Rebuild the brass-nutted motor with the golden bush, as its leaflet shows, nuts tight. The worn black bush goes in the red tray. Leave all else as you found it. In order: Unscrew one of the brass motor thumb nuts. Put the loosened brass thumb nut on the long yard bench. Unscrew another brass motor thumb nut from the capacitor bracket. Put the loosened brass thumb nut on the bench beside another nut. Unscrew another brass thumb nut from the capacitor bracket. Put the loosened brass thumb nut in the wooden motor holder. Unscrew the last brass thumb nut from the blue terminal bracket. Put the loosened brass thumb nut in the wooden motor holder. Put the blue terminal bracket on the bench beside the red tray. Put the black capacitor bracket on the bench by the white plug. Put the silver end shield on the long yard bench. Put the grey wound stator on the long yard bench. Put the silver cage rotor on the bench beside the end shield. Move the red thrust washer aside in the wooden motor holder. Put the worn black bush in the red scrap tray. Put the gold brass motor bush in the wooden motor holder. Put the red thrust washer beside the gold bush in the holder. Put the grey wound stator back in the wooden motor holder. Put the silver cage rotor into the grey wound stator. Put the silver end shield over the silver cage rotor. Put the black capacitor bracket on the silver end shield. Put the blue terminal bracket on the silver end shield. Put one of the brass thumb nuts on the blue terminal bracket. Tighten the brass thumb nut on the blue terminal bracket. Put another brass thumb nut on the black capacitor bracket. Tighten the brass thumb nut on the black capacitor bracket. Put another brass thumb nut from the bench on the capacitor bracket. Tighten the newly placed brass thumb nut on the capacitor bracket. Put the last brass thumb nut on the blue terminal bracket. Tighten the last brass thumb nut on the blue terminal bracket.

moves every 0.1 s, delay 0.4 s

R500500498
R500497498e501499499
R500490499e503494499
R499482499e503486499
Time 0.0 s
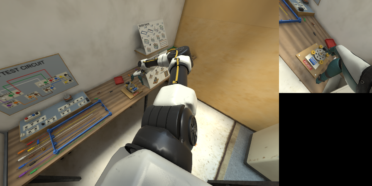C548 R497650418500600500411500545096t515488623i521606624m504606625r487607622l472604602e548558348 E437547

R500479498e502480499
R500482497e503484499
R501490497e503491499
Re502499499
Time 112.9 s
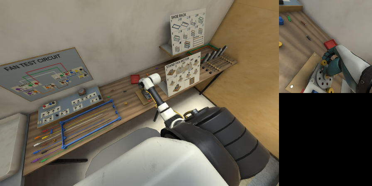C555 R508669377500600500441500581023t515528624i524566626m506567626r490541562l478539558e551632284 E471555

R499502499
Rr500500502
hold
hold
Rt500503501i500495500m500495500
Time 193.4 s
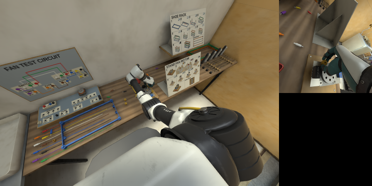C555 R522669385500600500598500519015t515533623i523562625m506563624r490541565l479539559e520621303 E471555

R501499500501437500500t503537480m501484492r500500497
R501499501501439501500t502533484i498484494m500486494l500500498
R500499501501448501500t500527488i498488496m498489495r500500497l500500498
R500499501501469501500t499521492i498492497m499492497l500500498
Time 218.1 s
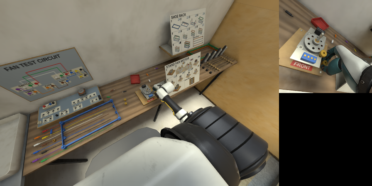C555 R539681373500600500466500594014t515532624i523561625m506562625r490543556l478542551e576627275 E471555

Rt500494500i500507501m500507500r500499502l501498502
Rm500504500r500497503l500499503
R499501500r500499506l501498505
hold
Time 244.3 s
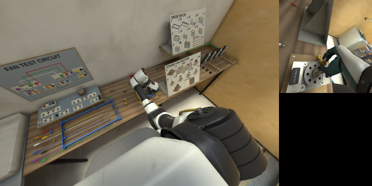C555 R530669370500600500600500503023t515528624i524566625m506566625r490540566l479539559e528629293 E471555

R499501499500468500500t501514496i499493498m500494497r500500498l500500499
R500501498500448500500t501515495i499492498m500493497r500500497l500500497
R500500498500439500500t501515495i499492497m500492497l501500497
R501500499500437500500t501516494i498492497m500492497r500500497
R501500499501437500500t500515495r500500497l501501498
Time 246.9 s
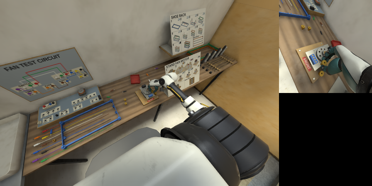C555 R530669370500600500414500551017t516531625i524563625m507563625r490542557l478541552e584618286 E471555

R498500499500555499500l500499503
R498501500500558499500r500499507l500499504
R498502500500561499500l500499502
R498502499500562499500r500499504l501498504
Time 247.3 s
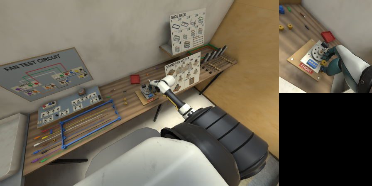C555 R530668370500600499449501586023t515528625i524566625m507567625r490542556l478542551e579625278 E471555

R498502499500563498500
R498502500499564498500r500500502
R498502500499564499500l500500502
R498502500499564499500
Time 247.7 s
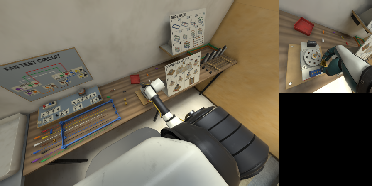C555 R530668370499600500524501597024t515527625i524566625m507567625r491541563l478540555e555635273 E471555

R499501499500548498500
R499500499499525498500
R499500498
hold
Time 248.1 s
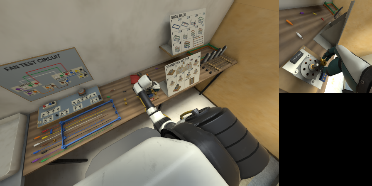C555 R530669371498600500589501545024t515527625i524566625m507567625r491540565l479539558e534633283 E471555

R499500499500500500500
hold
Rt500502500i500498500m500497500
R499501499500499500500t501515496i499493498m499493498r500500499l501500499
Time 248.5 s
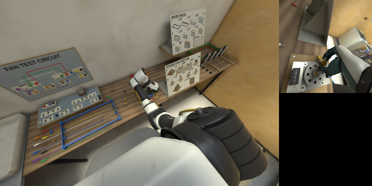C555 R530669370500600500600500503024t515527625i524566625m507567625r491540566l478539559e528629293 E471555

R500501499500493500500t500504500i500496500m500495500r500500501l501500500
R500501499500473501500t501518494i498491498m499492497r500500499l500500499
R500501499500452501500t504532485i497484494m499486493r500500497l500500498
R500501498500440500500t504536481i497482492m499484491l501500497
R501501499501437500500t503530486i498485494m500488494r499500497
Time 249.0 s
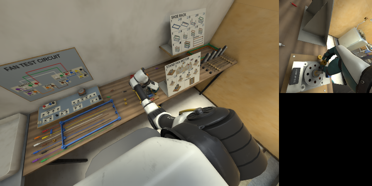C555 R530669370500600500600500504016t515532624i524563625m506563625r491540565l479539559e528629293 E471555

R501500500501437500500t501528487m501488495r499500497l501501497
R501500500501437500500t500525489i498486495m501490496
R501500500501438500500t499521492i498489497m501492497r500500497l500500498
R500500501501440501500t497515495i498493498m500495498r500501497l500500498
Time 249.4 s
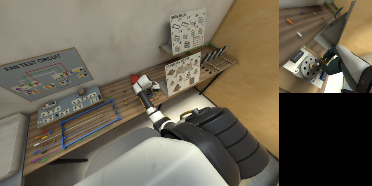C555 R530669370499600499577501563010t517535623i524561625m505560623r491540563l479539557e535634282 E471555

R500500501500442501500t496510497i498495499m500497499l500500498
R500501500500445501500t496507498i499496499m500498500r500501498l500501498
R500501500500448501500t497505498i499498499m500499500r500501498
R500501501499450501500t498504499m500499500r500501499l500501499
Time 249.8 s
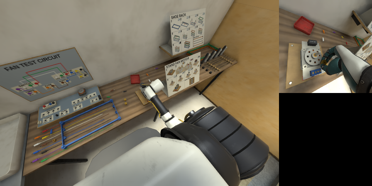C555 R530669370501600499503500600011t518535623i525561625m506561624r490540560l479539554e557634273 E471555

R500500501499454501500l500501500
R500500501500470501500t499509498i499495499m500496499
R499500500500487501500t500516495i499492498m500494498r500501500
R499500500m500494497
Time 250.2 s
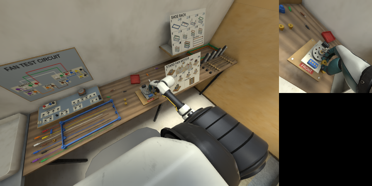C555 R530669370501600500434501576014t515533624i524562625m506562625r490542557l478540552e580624279 E471555

Rt500515495m500494498r500501499l500501499
Rt500511496i499494498m501496498
Rt500506498i499497499m500498499
R499500500500501500500t500501500i499500500m499500500r500500501l500499501
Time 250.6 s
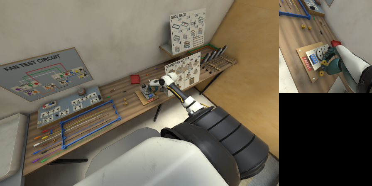C555 R530669370500600500412500548012t515534624i524561625m506561625r490543557l478541552e584618287 E471555

R499500500500511500500t500498500i500502500m499502500
R499500500500529500500t500497500i500504500m500504500
R499500499500542500500
R499500498500549500500
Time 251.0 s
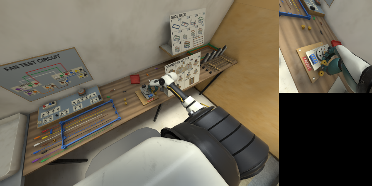C555 R530669370500600500412500548014t515533624i524561625m506561625r490543556l478542551e584618287 E471555

R499499499500552499500
R498500499500555499500t500499500r500498503l501499502
R498500500501557499500t500498500r500499503l501499504
R498502499500560499500i500501500m501501500r500497504l501499503
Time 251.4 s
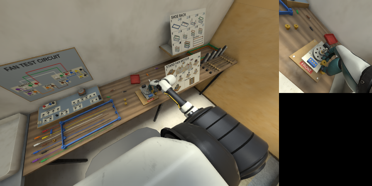C555 R530668370500600499439500579020t515530624i524565625m505565625r490543557l478541552e582621282 E471555

R498502500500562499500r500498504l501498503
R498502500500563498500l501499503
R498502500499563498500r500500502
R498502499499563499500r500500502
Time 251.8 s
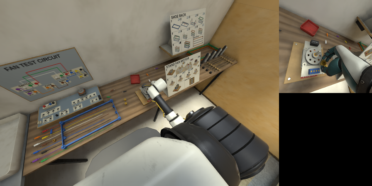C555 R530668370499600500509500600022t515528624i524565625m506565625r490542560l478540555e563633273 E471555

R498502500499564499500l500500502
R499501500499553498500r500500502
R499500499499530498500
hold
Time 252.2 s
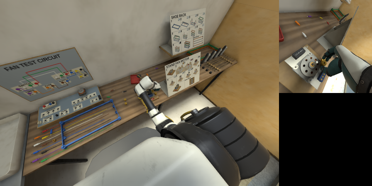C555 R530669371498600500581501558024t515528624i524566625m506566625r490540564l479539558e539635279 E471555

hold
hold
hold
hold
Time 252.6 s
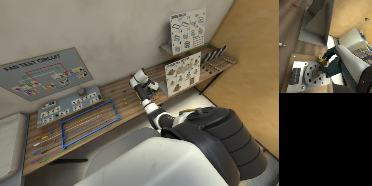C555 R530669370500600500600500503024t515528624i524566625m506566625r490540566l479539559e528629292 E471555

Rt500504500i500496500m500496500
R500500499500495500500
R500501499500475501500i500496500m500496500
R500501499500453501500t501511497i499495498m500496498r500501499l500501499
R500501498501440500500t503526490i498488496m499489495r500500498l500500498
R500500499501437500500t505536482i497483493m499484492r500500497l501500497
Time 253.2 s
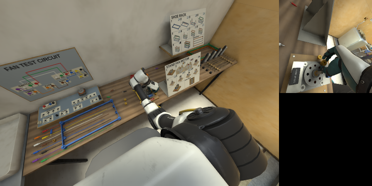C555 R530669370500600500600500503022t515528624i524566625m506566625r490540566l479539560e528629293 E471555

R500499499501437500500t504533484r500500497l501500497
R501499500501437500500t503532485i497483494r500500497
R501499500501438501500t502529487i497485494m500487494r500500497l500500498
R500499500500440501500t501524490i498488496m500490496r500500497l500500498
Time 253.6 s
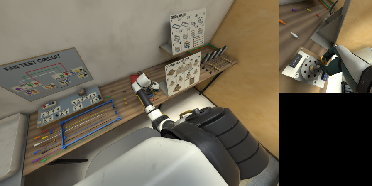C555 R530669370499600499585501553013t515533623i524561624m506561624r490540565l479539559e535634282 E471555

R500499500500442501500t499517494i498492498m500493498l500500498
R500499500500445501500t498511496i499495498m500496498r500501497l500501498
R499500500500448501500t498507498i499496499m500497499l500501498
R499500501500450501500t498504499i499497499m500498499l500501498
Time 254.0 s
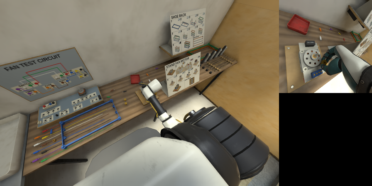C555 R530669370500600499515501599011t516534623i524561625m506560624r491540561l479539555e557635273 E471555

R500499501500453501500t499506498i499496499m500496499r499501499l500501499
R500499500500468501500t500511496i499495498m500495498l500501499
Rt501513496i499494498m500494498r499501499l500501499
R499499500499497501500t500512496r500501499
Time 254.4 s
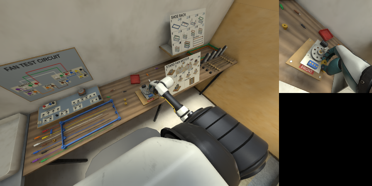C555 R530669370501600500442501582013t515534623i524562625m506562624r491541558l479540553e579624279 E471555

Rr500502499
hold
hold
hold
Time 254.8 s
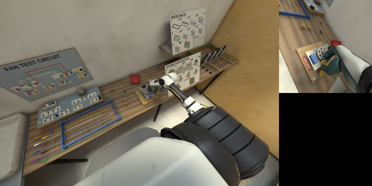C555 R530669370501600501412500548013t515533623i524561625m506562625r490541557l478541551e584618287 E471555

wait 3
R499499500500501500500t500506498i499497499m500497499
R499499500500504500500t500501500i500499500m500499500
R499499499500519500500t500498500i500502500m500502500
R499499499500536499500t500498500i500503500m500503500
R499499498500547499500
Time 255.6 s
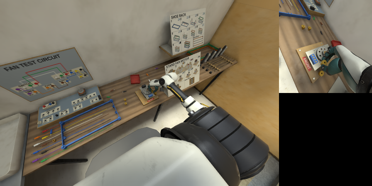C555 R530669370500600500412500548013t515533623i524561625m506562625r490543556l478542551e584618287 E471555

R499500499500551499500
R499500499501553499500
R498501500501555499500t500499500i500501500m500501500r500498502l500499502
R498501499500558499500t500498500r500497504l500499503
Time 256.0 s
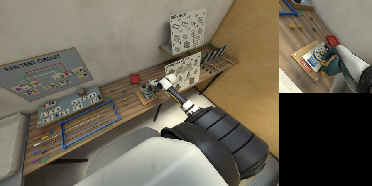C555 R530668370500600499432501574019t514530624i524564625m506564625r490543556l478542551e583620283 E471555

R498502499500561499500i500501500m500501500r500497504l500499503
R499503499500563499500r500498503
R498503499499564499500r500500502l500500502
R498503499499563499500i500501500r500500502
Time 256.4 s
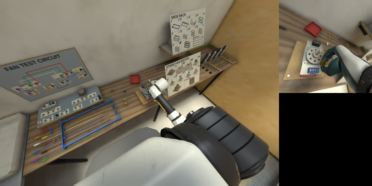C555 R530668370499600500499500600020t514530624i524565625m507565625r490542557l478541552e567632274 E471555

R498502500499564498500r500500502
R499502499499561498500t501499500r500500502l500500502
R499500499499542498500r500500502
R499501498499519499500r500500502
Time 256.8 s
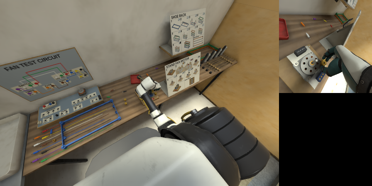C555 R530668371498600500575501567022t514528624i524565625m507566625r490540561l478540555e542635277 E471555

R499501498r500500502l501500502
hold
Rr500501502l501499502
hold
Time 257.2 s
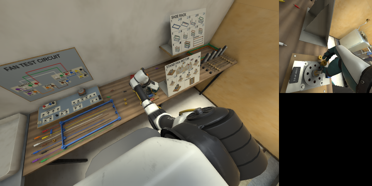C555 R530668371500600501600500504024t515528624i524566625m507566625r490540564l478540557e528629291 E471555

hold
R500502499
hold
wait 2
Rt500503500i500497500m500496500
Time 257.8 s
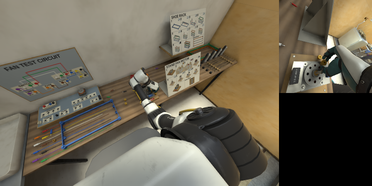C555 R530668370500600500600500503024t515527624i524566625m507566625r490540566l479539559e528629293 E471555

R499501499500495500500
R499501499500475500500i500496500
R500501499500453500500t500503500
R500501498500441500500t501509498i499496499m500495498r500500499l500500499
R500500499500438500500t502525490i498489496m499487494r500500497l500500497
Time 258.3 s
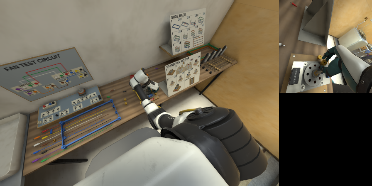C555 R530669370500600500600500505019t515529624i524564625m507563625r490540566l479539559e528629292 E471555

R500500499500437500500t504536482i497483493m499481490
R500500499501437501500t503532484m499483491r500500497
R500499500501438501500t502531485m499482492r500500497l501501498
R500499500500440501500t501528488i497486495m498484493l501501498
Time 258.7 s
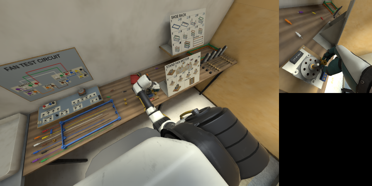C555 R530669370500600499579501562015t516532624i524562625m506562625r490540566l479539559e535634282 E471555

R499499500500442501500t500524490i497488496m498486494r500500497l501501498
R499500499500444501500t499519492i498491497m498489495r500500497l500500498
R500500499500448501500t498514495i499494498m500492497l500500498
R500500500499450501500t498510497i500495499m501493498r500501497l500500498
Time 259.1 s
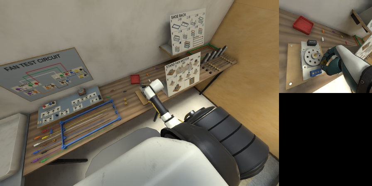C555 R530669370501600499505501600012t517534623i524561624m507561625r490540562l479540556e557635273 E471555

R500500500499454501500t498509498m501494498l500501498
R500499500499468502500i499496499m500493497
Rt499509497r499501499l500501499
Rt500508497i499498499m500494497
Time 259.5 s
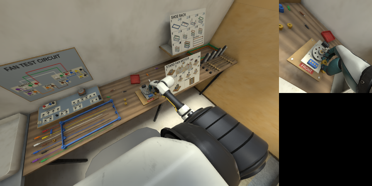C555 R530669370501600500436501576013t516534623i524561625m506562625r490540559l479540553e579624279 E471555

R499500499500500500500t499507498m500495498r499501499
Rt500508498m500493498r500501499
Rt500514495i499494498m499490496
Rt500509498i499496499m500494498
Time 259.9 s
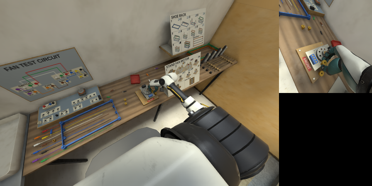C555 R530669370500600500413500548014t515533624i524561625m506562625r490542557l478542551e584618287 E471555

Rt500501500i500499500m500500499r500499500
R500500499500509500500t500498500i500503500m500502500
R500500499500527500500t500497500i500503500m500503500
R499500499500541500500
R498499499500548499500i500501500
R498499500500552499500
R499500500500554499500m500501500r500500501l500500501
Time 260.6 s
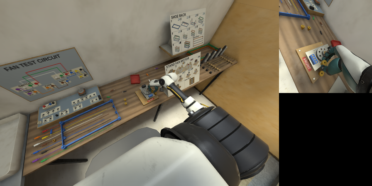C555 R530669370500600500414500552016t515531624i524562625m506563625r490542556l478542551e584618286 E471555

R499500500501557499500t500499500i500501500r500499504l500499501
R498501500500560499500l501498505
R498502499500562499500t500499500
R498502500500562498500r500500502l500499503
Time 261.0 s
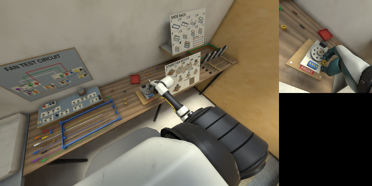C555 R530668370500600499460501592020t515529624i524565625m506565626r490541556l478542551e575627277 E471555

R498502500500563498500t500499501r500500502l500500502
R497502500500564499500r500500502
R498502500499564499500t500499500i500501500r500500502l500500502
R499501500499555499500r500500502
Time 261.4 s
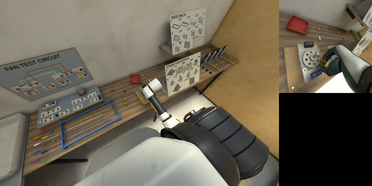C555 R530668370498600499538501592022t515529624i524565625m506566626r490540560l479540555e551635274 E471555

R499499500499533498500r500500502l500500502
Rr500500502
R499500498r500500502
Rl501499501
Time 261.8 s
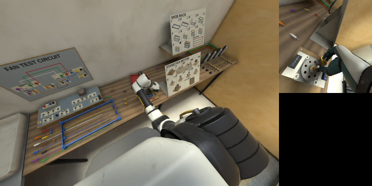C555 R530669370498600501595501531023t515528625i524566625m506566626r490540563l478540557e532632286 E471555

Rt500503500i500498500m500496499
Rt500504501i500497501m500496500
R499501500500497500500t500504500i500497500m500496500
R499501499500479501500i500499500m500499500
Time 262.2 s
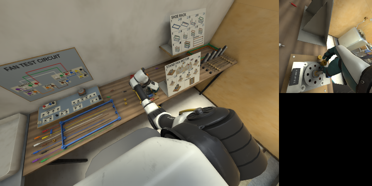C555 R530669370500600500600500503024t515527624i524566625m506566626r490540565l478540559e528629293 E471555

R499501499500457501500t501512496i499494498m500494497r500500498l500501498
R500501498500442500500r500500497l501500497
R500500499501437500500t501513496i499493498m500492497l501500497
R500500499501437500500t502518494i499491498m499490497r500500497l501500497
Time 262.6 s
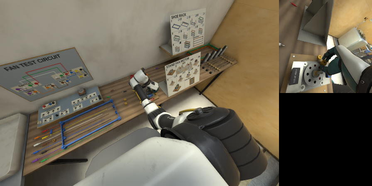C555 R530669370500600500600500504018t515530625i524564626m506563625r490540566l479539560e528629292 E471555

R500500500501437500500t502522492i499489497m499489496r500500497
R500500500500438500500t502523491i498489496m499489495l500500498
R500500500500439501500t501520492i498491497m500491496r500500497l500500498
R500500500500442501500t500514495i499494498m500494497l500500498
